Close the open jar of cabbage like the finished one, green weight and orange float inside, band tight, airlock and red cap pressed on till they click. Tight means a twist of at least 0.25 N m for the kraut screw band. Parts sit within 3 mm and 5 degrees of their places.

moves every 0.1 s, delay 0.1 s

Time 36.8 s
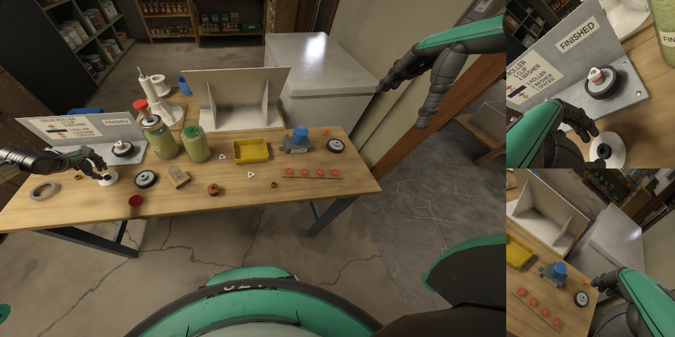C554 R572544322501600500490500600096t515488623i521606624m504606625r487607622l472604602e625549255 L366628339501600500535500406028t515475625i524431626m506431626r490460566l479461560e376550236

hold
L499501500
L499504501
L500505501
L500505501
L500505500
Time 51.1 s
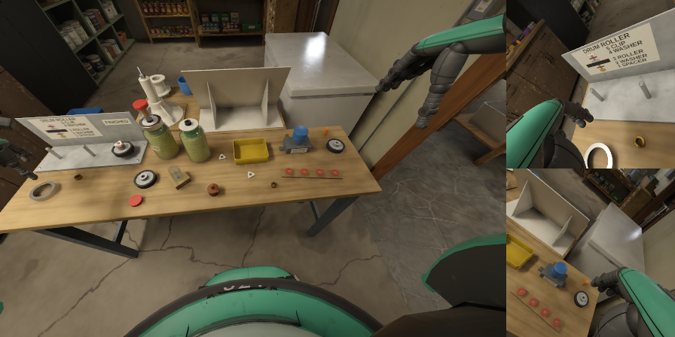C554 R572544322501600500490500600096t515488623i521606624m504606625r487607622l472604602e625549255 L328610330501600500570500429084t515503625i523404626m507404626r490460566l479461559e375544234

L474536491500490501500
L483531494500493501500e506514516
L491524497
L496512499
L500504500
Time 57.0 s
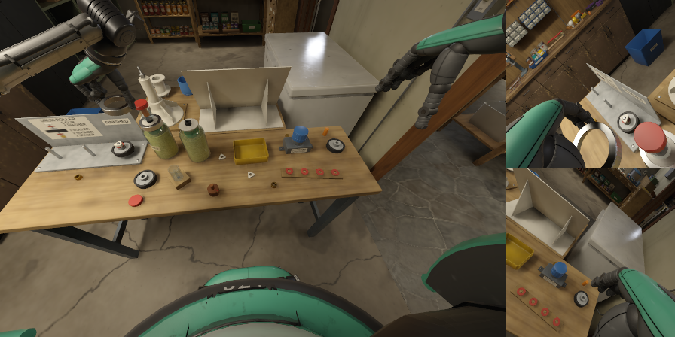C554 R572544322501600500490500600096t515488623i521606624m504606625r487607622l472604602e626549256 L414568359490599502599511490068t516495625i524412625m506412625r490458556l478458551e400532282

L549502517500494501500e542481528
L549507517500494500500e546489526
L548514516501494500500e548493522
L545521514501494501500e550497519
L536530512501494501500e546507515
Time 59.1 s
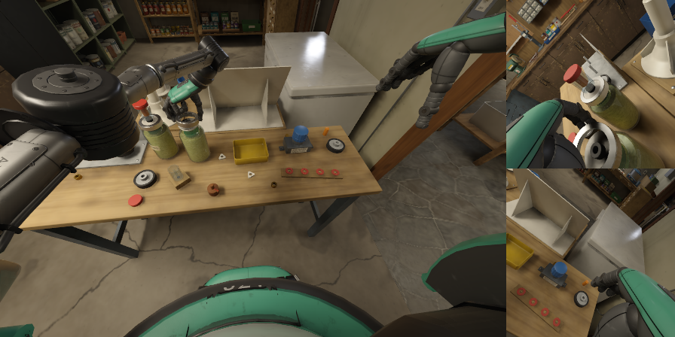C554 R572544322501600500490500600096t515488623i521606624m504606625r487607622l472604602e625549255 L447592372491599490599510508068t516495625i524412625m506412625r490458556l478458551e448536298

L499504499
L498502499
L498501499
L499501499
L500502499501500500500
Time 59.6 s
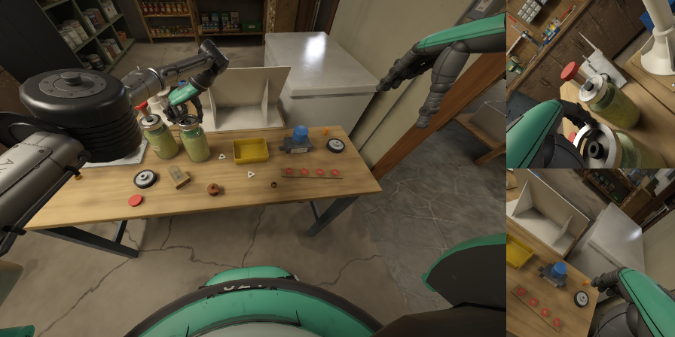C554 R572544322501600500490500600096t515488623i521606624m504606625r487607622l472604602e625549255 L447594371491599489599510508068t515495624i524412625m506412625r490458556l478458551e449537298

L500502499501500499500
L499501499502500498500
L498501499503500497500
L499501499504500496500
L499502499504500496500
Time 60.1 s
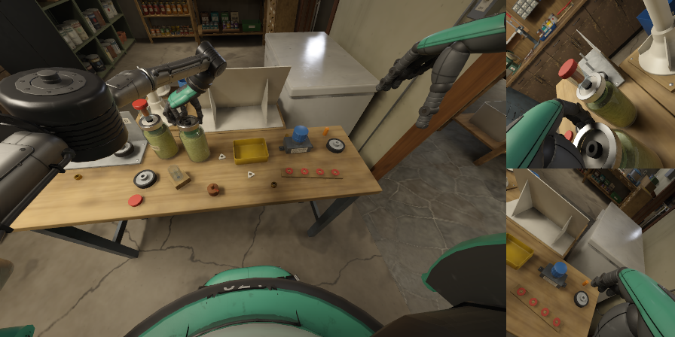C554 R572544322501600500490500600096t515488623i521606624m504606625r487607622l472604602e625549255 L447595371495600494599506508068t515495624i524413625m506412625r490458556l478458551e441536298

L499502499505500496500
L499502499505500496500
L499502499
L500504499t502482499r499499500
L500504500
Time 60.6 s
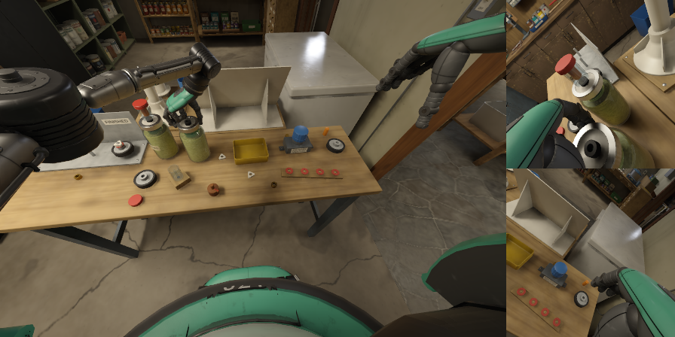C554 R572544322501600500490500600096t515488623i521606624m504606625r487607622l472604602e626549256 L447596371500600500600500508068t515495624i524413625m506412625r490458556l478458551e434536297

L500499500
hold
hold
L500500500
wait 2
L500501500500504500500
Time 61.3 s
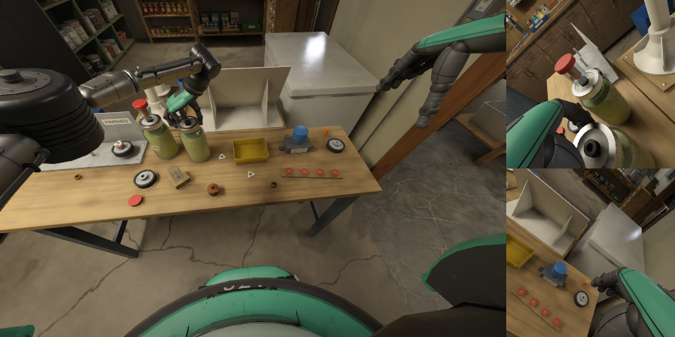C554 R572544322501600500490500600096t515488623i521606624m504606625r487607622l472604602e625549256 L447597371500600500600500508068t516495624i524413625m506412625r490457556l478458551e434536297

L499501500500508500500
L499502501501510500500
L499502501500513500500
L500502501500523500500
L500502501500535499500
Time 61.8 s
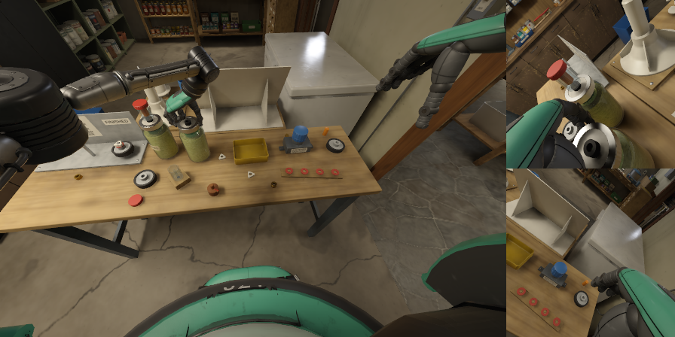C554 R572544322501600500490500600096t515488623i521606624m504606625r487607622l472604602e625549256 L446597371500600500599501483068t516495624i523413625m506412625r490457556l478458551e426535296

L500503501500545499500e456491483
L500503500500551500500
L500503500500553500500e457493476
L500503500500553499500t500481499
L500503500500554499500
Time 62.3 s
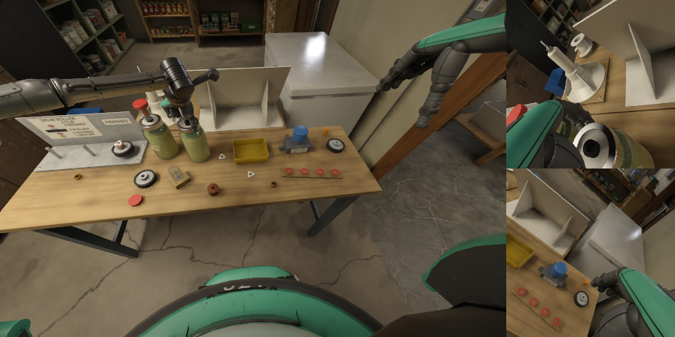C554 R572544322501600500490500600096t515488623i521606624m504606625r487607622l472604602e625549256 L447597371500600500547500412068t516496624i523413625m506413625r490457556l478458551e403531285

L500503500500553500500e473501478
L500503499500548500500
L500503500500543499500e489499489
L500503500500540499500
L499502500500539500500
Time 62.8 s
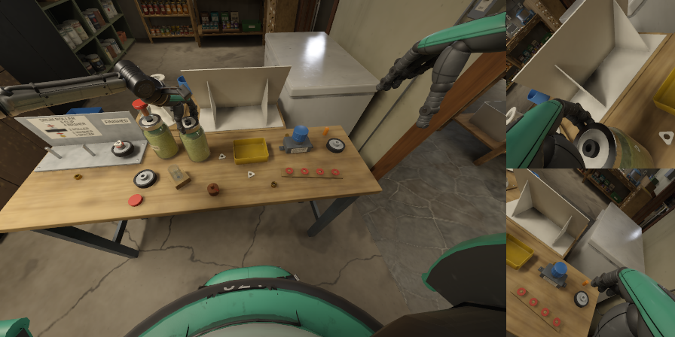C554 R572544322501600500490500600096t515488623i521606624m504606625r487607622l472604602e625549256 L447597370500600499470499405068t516496624i523413625m506413625r490457556l478458551e395531278

L500502500500538500500
L500502500500540499500e510526508
L499503500500545499500
L499503500500545499500
L500503500500538500500t498481499m500508499
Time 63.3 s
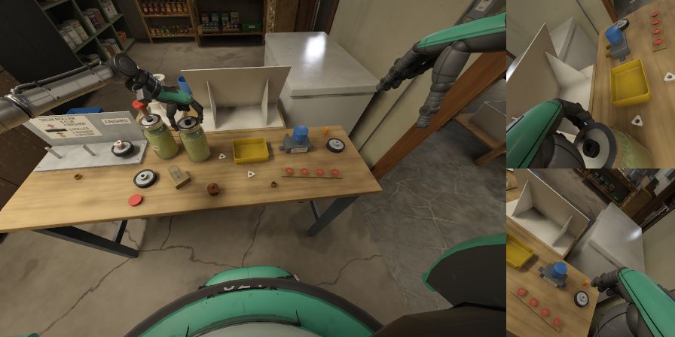C554 R572544322501600500490500600096t515488623i521606624m504606625r487607622l472604602e626549256 L447597370500600500409500459068t517496624i524413625m506413625r490457556l478458551e402542283

L500502499500527500500
L500502499499513500500
L500502500499504500500
hold
hold
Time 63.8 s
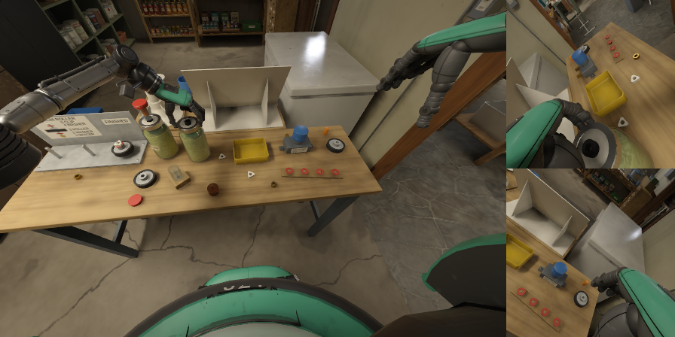C554 R572544322501600500490500600096t515488623i521606624m504606625r487607622l472604602e625549256 L447597370500600500402500483068t516496624i524413625m506412625r490457556l478458551e410543288

Lt499489500i500505500m500505500
L500501500t500498500i500501500m500501500
L500500500t500501500i500499500m500499500
L500499500500498500500t500501500i500498500m500498500
L500499501500489500500t500502500i500498500m500498500
L499499501500478500500t500502500i500497500m500497500
L498499500500466500500t500505500i500494500m500494500r500501502l500501502
L499500499500457500500m500495500r501503504l500501503e470489478
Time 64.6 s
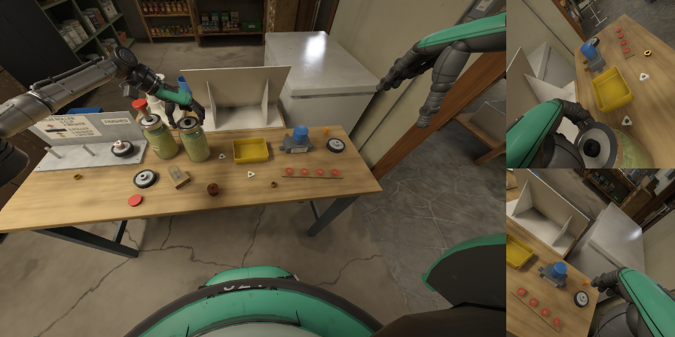C554 R572544322501600500490500600096t515488623i521606624m504606625r487607622l472604602e625549255 L447597370500600499408500460075t516499624i524409625m506409625r490457556l478458551e401542282

L500500499500456500500t499502500r500502506l501503504
L501499500500459499500r500501504l501501505
L502500500500461499500
L501499500500461500500r500500502l500500503
L500499500500460500500r500500502
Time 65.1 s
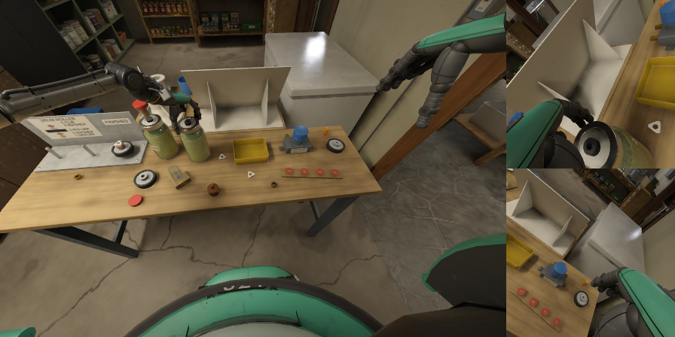C554 R572544322501600500490500600096t515488623i521606624m504606625r487607622l472604602e625549256 L447597370500600499456499410082t515502624i524405625m506405625r490460562l479461557e394536276

L500499500500457500500r500500502l500500502
L500500501500453500500r500500502
L500500501500450501500r500500502
L500500501500448501500
L500500500500448501500e537501526
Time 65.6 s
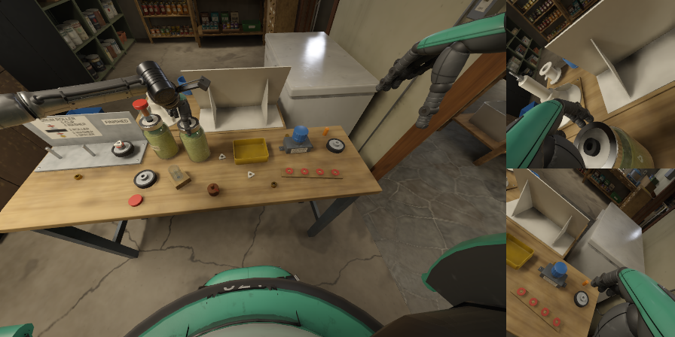C554 R572544322501600500490500600096t515488623i521606624m504606625r487607622l472604602e625549256 L447597370501600500545500411082t515502624i524405625m506405625r490460565l478461559e404535285

L500500500499449500500
L500499500499449500500
L500500499499449500500
L501500498498456501500
L501501498498466500500e540503511
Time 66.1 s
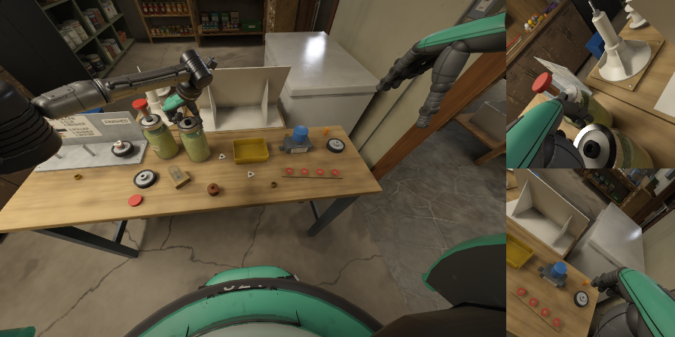C554 R572544322501600500490500600096t515488623i521606624m504606625r487607622l472604602e625549255 L446597371500600501599500484082t515502624i524405625m506405625r490460566l478461559e427539295

L501501499499480500500
hold
L500500499500499500500
Lt500497500i500501500m500501500
Lt500493500i500505500m500505500
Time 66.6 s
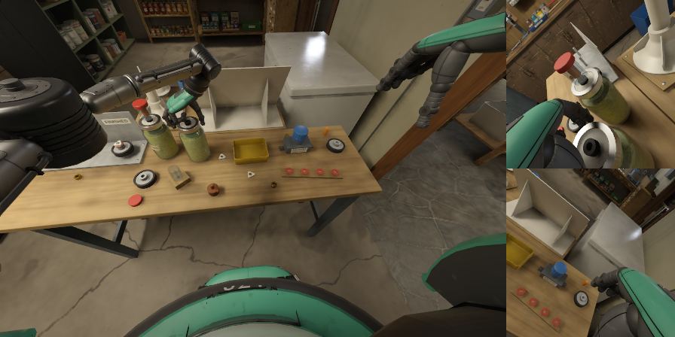C554 R572544322501600500490500600096t515488623i521606624m504606625r487607622l472604602e625549256 L447597370500600500600500509082t515502624i524405625m506405625r490460566l478461559e433539297

hold
Lt500494500i500505500m500505500
Lt500499500i500505500m500505500
Li500505500m500505500
Lt500494501i500502500m500501500
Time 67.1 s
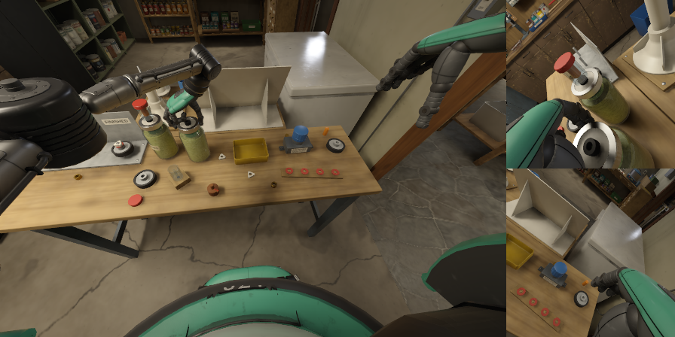C554 R572544322501600500490500600096t515488623i521606624m504606625r487607622l472604602e625549256 L447597370500600500600500508071t515497624i524412625m506411625r490460566l478461559e433539297

Lt500486500i499504500m500503499r500500498l501500498
Lt501479499i499506500m500506499r500500497
Lt501479499i499508500m500508499l501500497
Li499510500m500509499r500500497
Lr500500497l501500498
Ll500500498
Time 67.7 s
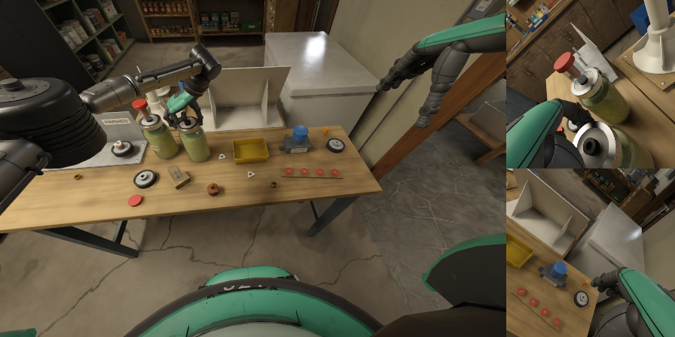C554 R572544322501600500490500600096t515488623i521606624m504606625r487607622l472604602e625549255 L447597370500600500600500508068t515494624i524411625m506411625r490460562l479461556e433539297

Lr500500497l500500498
L499500500500503500500
L499501500500507500500t500480499r500499497l500499498
L499501499500509500500
L499502499500510500500
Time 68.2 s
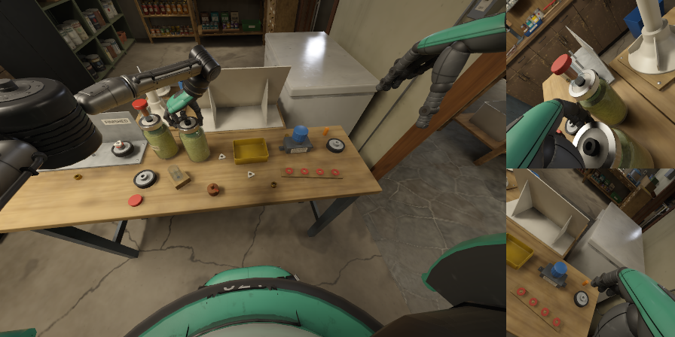C554 R572544322501600500490500600096t515488623i521606624m504606625r487607622l472604602e625549256 L447597371500600500600500500068t515495624i524412625m506411625r490459558l478460553e430539296

L499502500500519501500r500499499l500499498
L499502500500532500500
L499502500500543500500e457492484
L498502500500550500500r499499499
L498503500500553500500
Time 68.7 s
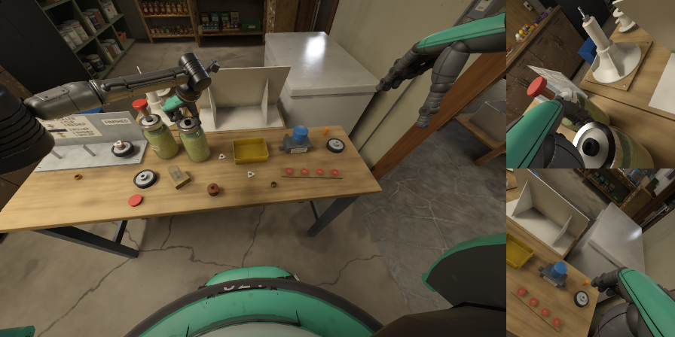C554 R572544322501600500490500600096t515488623i521606624m504606625r487607622l472604602e625549256 L447597371500600500581500441068t515495624i523412625m506411625r490458557l478459551e412536290

L499503500500553500500e459496474
L499503500500553500500
L499503500500553500500
L499503500500550500500e480499482
L499503500500545499500
